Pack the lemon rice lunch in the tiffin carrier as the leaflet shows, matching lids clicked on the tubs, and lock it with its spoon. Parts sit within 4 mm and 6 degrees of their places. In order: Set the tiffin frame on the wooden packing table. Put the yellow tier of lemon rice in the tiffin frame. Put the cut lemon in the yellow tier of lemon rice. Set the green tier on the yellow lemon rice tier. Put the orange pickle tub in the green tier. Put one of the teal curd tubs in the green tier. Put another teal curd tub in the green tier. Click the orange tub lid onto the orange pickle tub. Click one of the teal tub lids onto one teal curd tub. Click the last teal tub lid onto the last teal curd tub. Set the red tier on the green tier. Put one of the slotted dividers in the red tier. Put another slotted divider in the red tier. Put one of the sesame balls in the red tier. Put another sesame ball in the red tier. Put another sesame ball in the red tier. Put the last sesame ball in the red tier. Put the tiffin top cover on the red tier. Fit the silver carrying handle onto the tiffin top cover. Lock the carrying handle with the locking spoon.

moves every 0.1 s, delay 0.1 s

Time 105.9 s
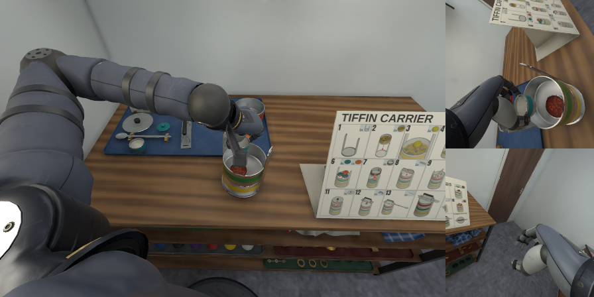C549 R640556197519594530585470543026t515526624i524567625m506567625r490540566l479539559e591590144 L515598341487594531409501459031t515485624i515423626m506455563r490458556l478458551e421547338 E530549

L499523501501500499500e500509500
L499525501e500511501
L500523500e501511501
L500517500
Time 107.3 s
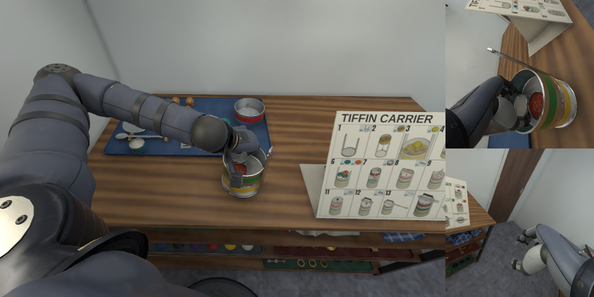C549 R640556197519594530585470543026t515526624i524567625m506567625r490540566l479539559e591590144 L514613341488594532409503459033t515486624i515421626m506455563r490458556l478458551e421554338 E530549

Li500499500r500499500
Lm500501502r500500502l500501501
Lm500501506r500501504l501503503
Lm500501508r500501507l500501504
Lt500499500m500501507l500501503
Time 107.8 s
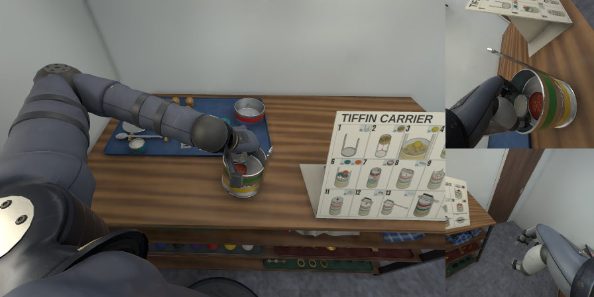C549 R640556197519594530585470543026t515526624i524567625m506567625r490540566l479539559e591590144 L514613341488594532409503459034t515487624i515420626m506456566r490459559l478460552e421554338 E530549

Lm500500506r500501504l500501506
L500496500r500500502
L500489500r500500502
L500478500m500500501r500500502
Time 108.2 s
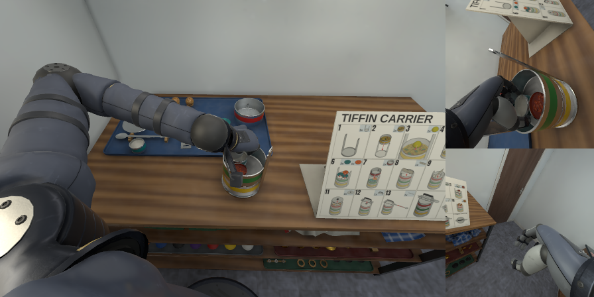C549 R640556197519594530585470543026t515526624i524567625m506567625r490540566l479539559e591590144 L514612341488594532409503459034t515487624i515420626m506456573r490460564l478461559e421554338 E530549

L500467500r500500502
L500457500
L500450500e499473497
L499450500
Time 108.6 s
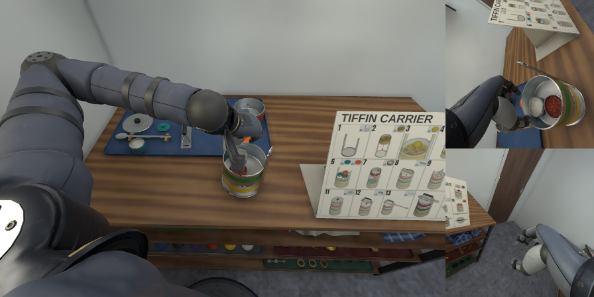C549 R640556197519594530585470543026t515526624i524567625m506567625r490540566l479539559e591590144 L514594341488594532409503459033t515487624i515420626m506456574r490460566l478461559e420545337 E530549

L500456499
L495468505498501500500
L488481516497503499500
L477491527494505498500
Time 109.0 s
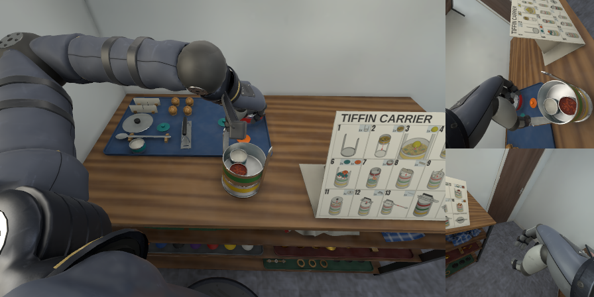C549 R640556197518594530585470543026t515526624i524567625m506567625r490540566l479539559e590590144 L513580343489594531408502460033t515487624i515420626m506456574r490460566l478461559e418540336 E530549

L466496535492507497500
L459498538490508497500
L455500537490509497500
L453503533489509497500
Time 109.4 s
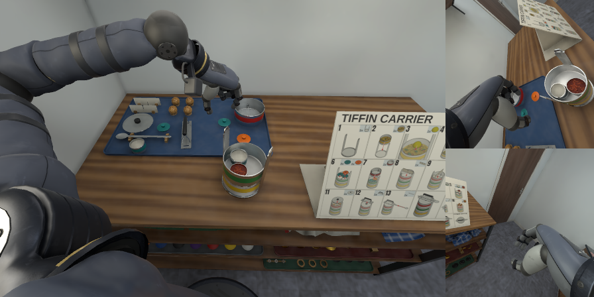C549 R640556197519594530585470543026t515526624i524567625m506567625r490540566l479539559e591590144 L499578357495598520405501470033t515487624i515420626m506456574r490460566l478461559e403545327 E530549

L452504530489510497500
L450507526489510498500
L448509522489510499500
L447511518489510499500
